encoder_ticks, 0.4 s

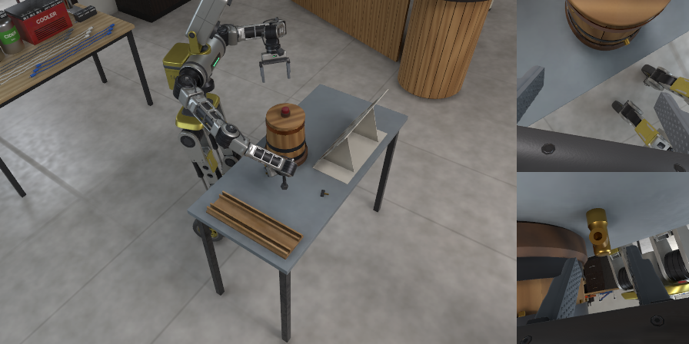R joints 68 34 -98 37 -50 101 42, 435 -265 71, -55 53 -64, -69 -72 0, 46. L joints 85 34 -62 118 -89 96 19, 383 53 342, 16 -30 -94, -89 -45 -1, 110. Torso joints 473. Base. Camera 853 -1574 1499, -24 64 -73, 96 29 -6
2827,2432,937,2467,1479,3195,2527,46,3018,2432,1348,3386,1041,3144,2269,110,473,0,0,2048

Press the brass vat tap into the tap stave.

2794,2447,940,2526,1480,3134,2549,36,3018,2433,1348,3386,1041,3144,2269,110,473,0,0,2048
